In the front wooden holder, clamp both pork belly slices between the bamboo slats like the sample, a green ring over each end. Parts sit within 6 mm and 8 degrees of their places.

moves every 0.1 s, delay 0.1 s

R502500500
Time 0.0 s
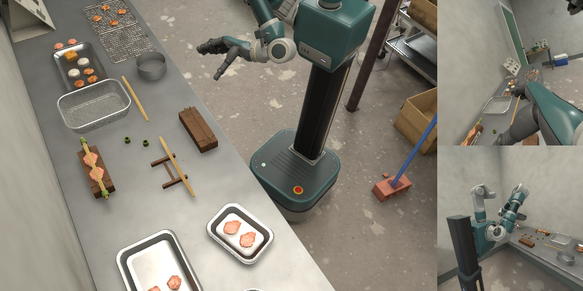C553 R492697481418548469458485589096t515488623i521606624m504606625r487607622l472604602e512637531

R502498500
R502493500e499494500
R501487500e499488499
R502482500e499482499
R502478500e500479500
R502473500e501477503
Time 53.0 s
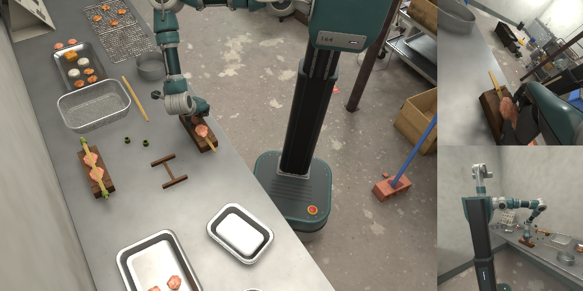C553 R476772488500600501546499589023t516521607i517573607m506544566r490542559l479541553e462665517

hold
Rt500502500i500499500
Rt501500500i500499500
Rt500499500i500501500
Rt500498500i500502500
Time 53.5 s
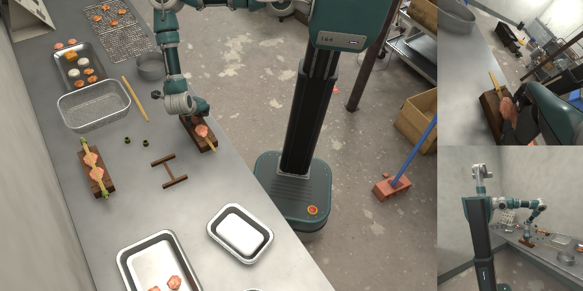C553 R476772488500600500546500589023t516521607i517573607m506544566r490542559l479541553e462665517

Rt498497500i500503500
Rt499497500i500503500
Rt500497500i500503500m500499504r500499503l500500502
Rm500499505r500498503l500500503
Ri499502500m500500506r500498504l500498505
Rm500500504r500499503l501498503
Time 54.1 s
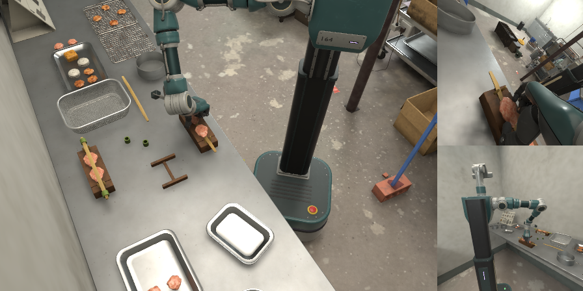C553 R476772488500600500546500589029t516517607i517577607m506544569r490541561l478541555e462665517

Rm500500503l501499503
Rr500500502
Rl500500501
Rr500501502
hold
R501495500500500501500
R500487500500501501500
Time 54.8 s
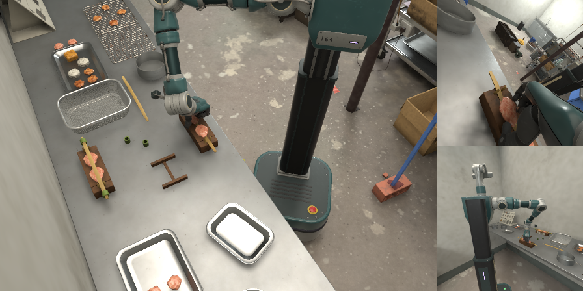C553 R476772488500600501546500589030t516516607i516578607m506543574r490540566l479539559e462665518

R492483503501504503500
R479485506503508506500
R467490508505512508500t501505500i501495501
R461494509506514509500t501511500i501489501
R458497510507515510500t501511500i501488501
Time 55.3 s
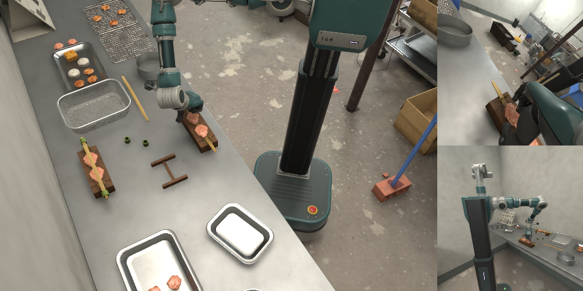C553 R468765490492600505555500584029t516517607i516577607m506543574r490540566l479539559e462660519

R457499511508515509500t500501499i500499499r500500499
R458502511508515509500t499495499i500498499
R458504510508515509500t500499500i500498500
R458508509509515508500t500501500
R461513509509515507500t501504500
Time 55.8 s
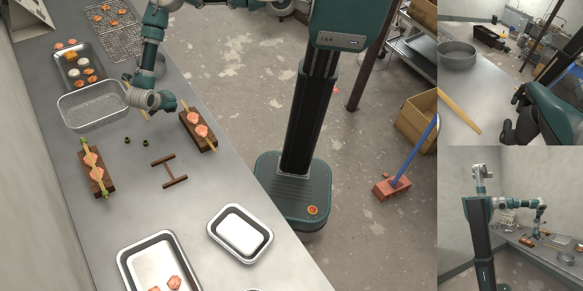C553 R442766497480595525578500563018t516523606i517567608m506543574r490540566l479539559e462668516

R470517508508512506500t501504500e504536478
R482519505507509505500t500502500i500497499
R492514501505506504500t500501500i500500499r500500501
R499507501i500499499
Rt500502500i500501500
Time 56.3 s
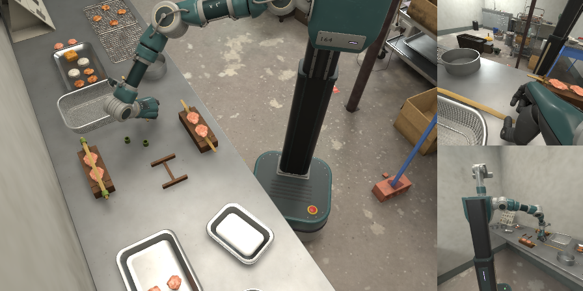C553 R430774500479589540588499547013t517527606i518565608m506543574r490540566l479539559e464681508

hold
R502499501
hold
hold
hold
R502507501
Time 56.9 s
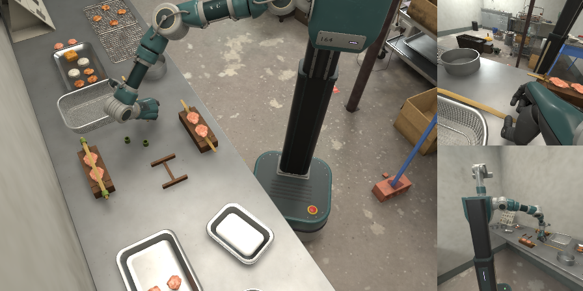C553 R429774500478589540588500547011t517528606i518565607m506543574r490540566l479539559e464681508

R502515502
R502518502499499500500
R503515502499498500500
R508510504500498500500
R513505507500498500500
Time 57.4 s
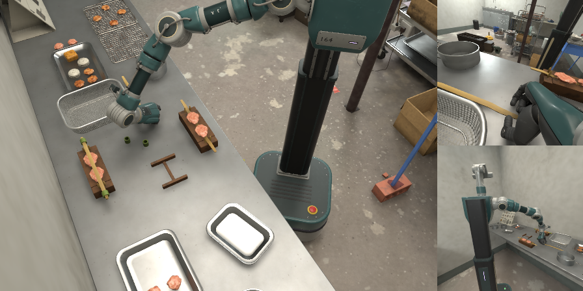C553 R431782500478589539587500549011t517528606i518565607m506543574r490540566l479539559e466687506

R515501508500498500500
R516499509500498500500
R517499509500498500500
R517499509500498500500
R517499509499498500500
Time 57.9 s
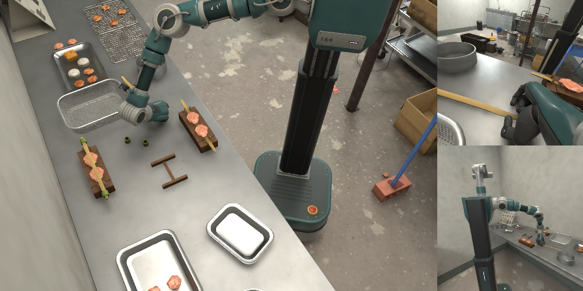C553 R438783504476589539585500552011t517528606i518565607m506543574r490540566l479539559e465682510

R515498509500498500500
R510492506500498500500
R503486504500498500500
R493486510500497500500
R486491517500496500500
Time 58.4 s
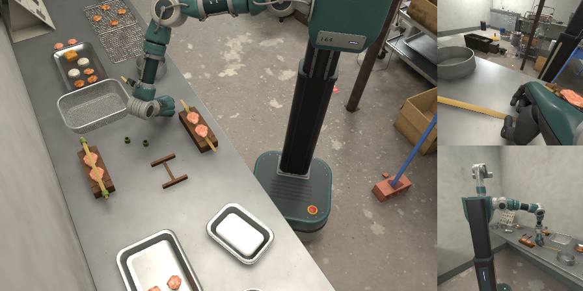C553 R442779508474589538583500556011t517528606i518565607m506543574r490540566l479539559e464676514

R481495523500496500500
R479496524500496500500
R479496524500496500500
R479496525500496500500
R479497525500497500500
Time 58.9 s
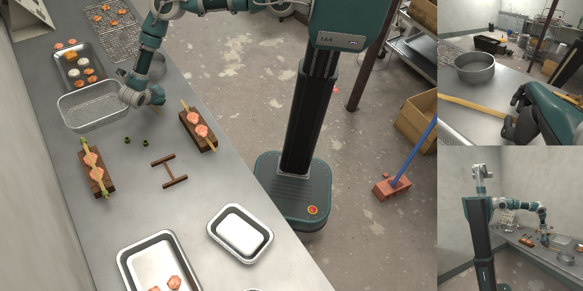C553 R431777520472589536579500562011t517528606i518565607m506543574r490540566l479539559e463672517

R480496524500497500500
R482497521500496501500
R486497517500497501500
R493498509
hold
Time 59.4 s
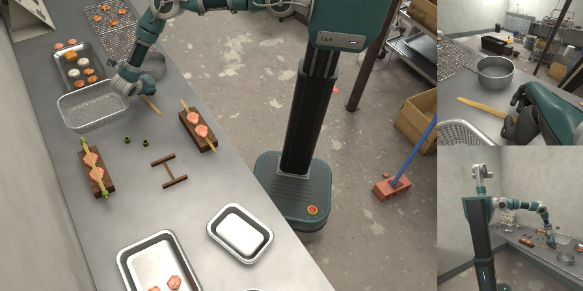C553 R421776530470589534575500566011t517528606i518565607m506544574r490540566l479539559e463671518

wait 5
R502499500
hold
hold
R500507500
R500513500
